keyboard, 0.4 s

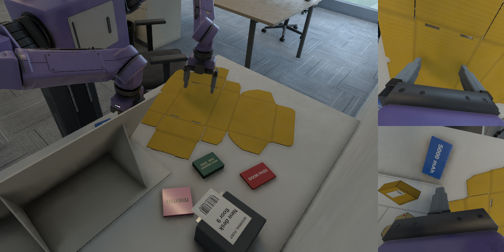R -161 525 541, -14 99 3, 37 2 93, 0. L 68 552 786, -2 100 -5, 96 1 -27, 94. Base. Camera 596, 4 70 71, 100 -5 0

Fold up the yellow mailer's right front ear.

R> d27 f27 w36 i1 q1 j1 L> d1 f18 w2 e1
